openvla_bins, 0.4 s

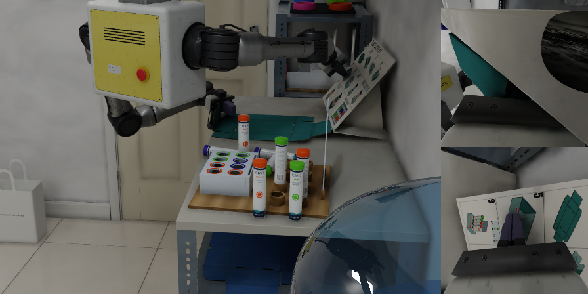R 464 -284 2328, 62 44 65, 71 -66 -22, 0. L 41 -133 2194, 58 40 -71, 81 -21 54, 0. Base. Camera 1528, 0 -94 -34

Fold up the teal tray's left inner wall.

128 128 128 128 128 128 14 128 128 128 128 128 128 0 128 128 128
